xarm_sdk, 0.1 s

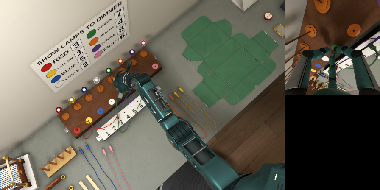R 631 -268 858, 16 14 -98, -94 33 -11, 22, tips 0 -18 152, 18 10 153, -17 10 152. Base. Camera 352 89 2211, 13 -27 -96, -91 -41 0
arm.set_servo_cartesian([630.6, -268.2, 857.6, -173.9, 10.9, -108.1])
arm.set_gripper_position(127)
arm.move_thumb(0.0, -18.1, 152.4)
arm.move_index(17.8, 10.3, 153.0)
arm.move_middle(-16.6, 9.6, 152.5)
base.move(0.0, 0.0, 0.0)

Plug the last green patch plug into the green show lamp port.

arm.set_servo_cartesian([628.8, -269.1, 877.5, -173.8, 10.8, -108.1])
arm.set_gripper_position(107)
arm.move_thumb(0.0, -18.2, 152.4)
arm.move_index(13.0, 7.4, 151.2)
arm.move_middle(-16.4, 9.3, 152.3)
